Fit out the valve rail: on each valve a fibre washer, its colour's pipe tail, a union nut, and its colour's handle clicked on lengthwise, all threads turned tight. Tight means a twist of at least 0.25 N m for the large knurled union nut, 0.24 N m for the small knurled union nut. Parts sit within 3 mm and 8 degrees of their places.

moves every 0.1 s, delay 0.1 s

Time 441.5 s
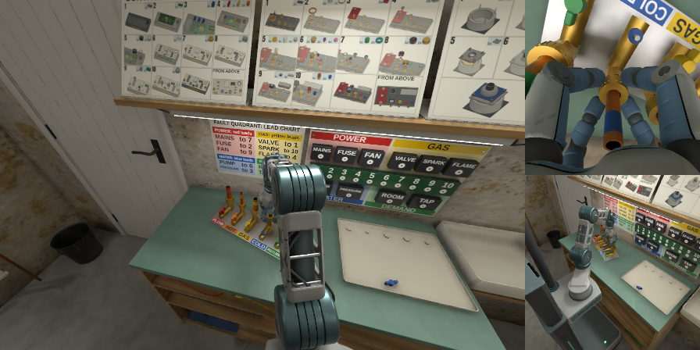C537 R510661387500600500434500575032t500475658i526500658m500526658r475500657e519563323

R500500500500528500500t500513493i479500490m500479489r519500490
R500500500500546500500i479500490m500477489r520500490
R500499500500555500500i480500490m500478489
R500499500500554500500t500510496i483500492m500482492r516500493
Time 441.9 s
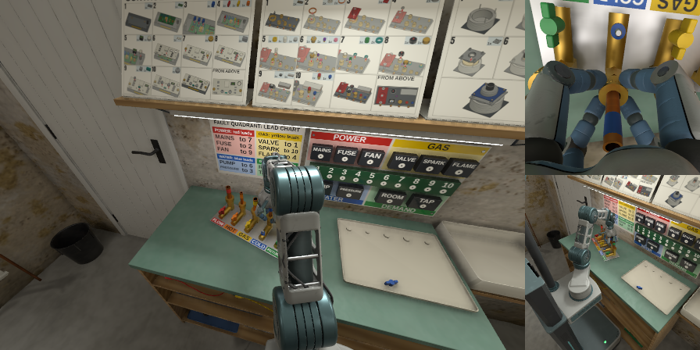C537 R510661387500600500476500597028t500478656i524500657m500524657r477500656e518564323

R501499500500538500500t500503499i494500498m500494498r505500498
R501499500500519500500t500499500i501500500m500501500r499500500
R501499500500504500500t500497500i503500500m500503500r497500500e497501499
R501500500500492500500t500496500i504500500m500504500r496500500e497501499
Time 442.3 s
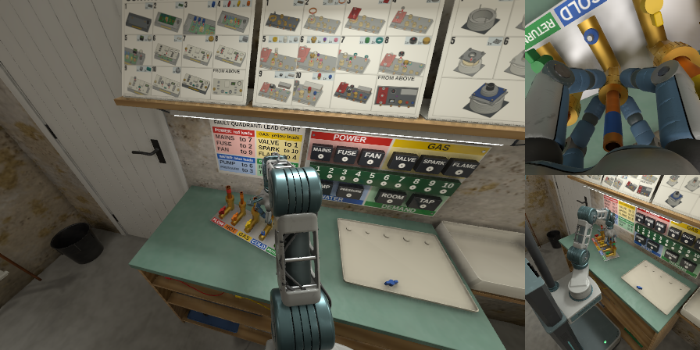C537 R510661387500600500522500598031t500476657i526500657m500525657r476500657e517564323

R500500500500471500500
R500500500500453500500
R500500500500445500500t500498500i501500500m500502500r498500500
R500500500500447500500t500503501i496500500m500495500r503500501
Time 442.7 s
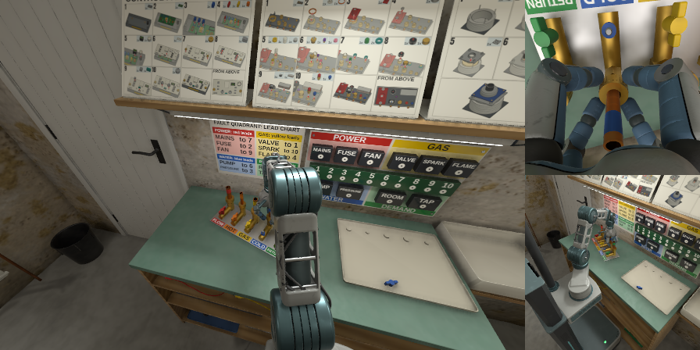C537 R510661387500600500474500597037t500473657i529500657m500529657r473500657e517564323

R500500500500462500500t500503501m500495500r503500501
R500499500500481500500i496500500
R500500500500497500500t500501500i499500500m500499500r501500500
R500500500500509500500t500505498i492500497m500492497r507500497
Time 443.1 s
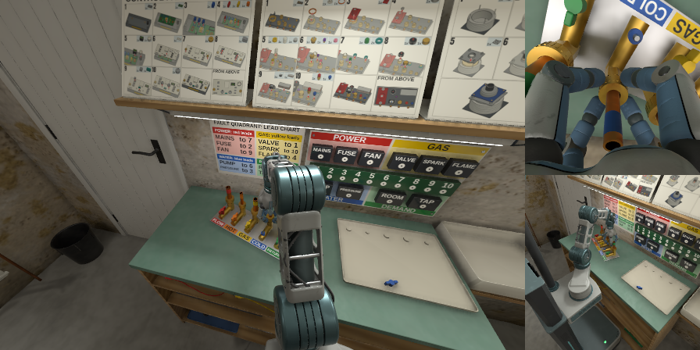C537 R510661387500600500434500575032t500475658i526500657m500526658r475500657e519563323

R500500500500528500500t500510495i484500493m500483492r515500493
R500500500500546500500r515500493
R501499500500555500500t500510495i483500492m500482491r517500492
R501499500500554500500t500508496i486500493m500485493r514500493
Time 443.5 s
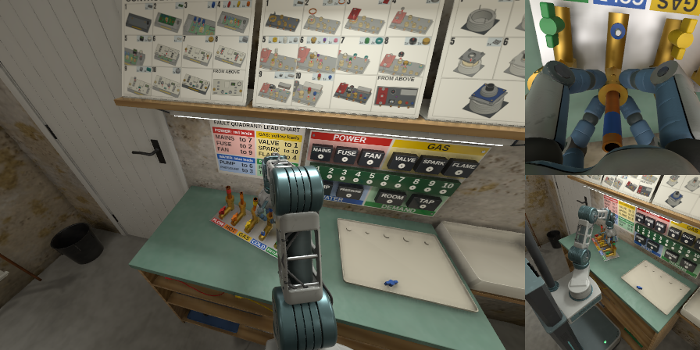C537 R510661387500600500475500597028t500477656i524500657m500524657r477500656e518564323

R501499500500538500500t500503499i495500498m500495498r505500498
R501499500500519500500t500499500i501500500m500501500r499500500
R501499500500504500500t500497500i503500500m500504500r496500500
R501499500500492500500t500496500i504500500m500504500r495500500
